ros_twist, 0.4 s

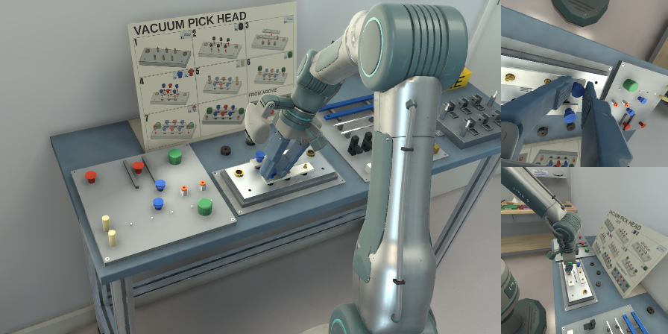R 500 -121 56, 2 33 -94, 6 94 33, 21. Camera -151 403 824, 60 -44 -67, -51 -86 11

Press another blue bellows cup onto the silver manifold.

twist: {linear: {x: -0.001, y: 0.002, z: 0.004}, angular: {x: 0.02, y: -0.01, z: 0.00}}
gripper: {position: 0.029}
